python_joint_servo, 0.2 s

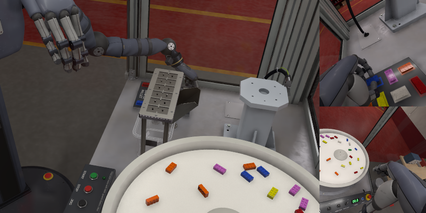R joints 118 10 -80 65 -102 94 -127, 611 -11 1378, 0 0 -100, 100 0 0, 96, tips 15 -12 123, 21 106 124, 4 106 125, -13 107 122, -28 104 102. L joints 1 31 65 53 43 -57 -38, 298 721 754, 12 -16 -98, -77 -64 1, 4, tips 18 -33 107, 19 -59 108, 6 -45 62, -10 -43 56, -22 -42 51. Torso joints 780. Base. Camera 1146 -297 1721, -55 56 -62, 68 73 6
right.servo_j([2.062, 0.177, -1.392, 1.132, -1.773, 1.641, -2.208])
right.gripper.move(0.096)
right.move_thumb(0.015, -0.012, 0.123)
right.move_index(0.021, 0.106, 0.124)
right.move_middle(0.004, 0.106, 0.125)
right.move_ring(-0.013, 0.107, 0.122)
right.move_little(-0.028, 0.104, 0.102)
left.servo_j([0.013, 0.539, 1.126, 0.923, 0.758, -0.993, -0.657])
left.gripper.move(0.004)
left.move_thumb(0.018, -0.033, 0.107)
left.move_index(0.019, -0.059, 0.108)
left.move_middle(0.006, -0.045, 0.062)
left.move_ring(-0.010, -0.043, 0.056)
left.move_little(-0.022, -0.042, 0.051)
torso.move(0.780)
base.move(0.000, 0.000, 0.000)

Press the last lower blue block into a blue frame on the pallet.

right.servo_j([2.062, 0.179, -1.391, 1.134, -1.773, 1.641, -2.208])
left.servo_j([0.022, 0.547, 1.124, 0.871, 0.771, -0.965, -0.691])
left.gripper.move(0.000)
left.move_thumb(0.019, -0.039, 0.103)
left.move_index(0.020, -0.050, 0.103)
left.move_middle(0.006, -0.045, 0.063)
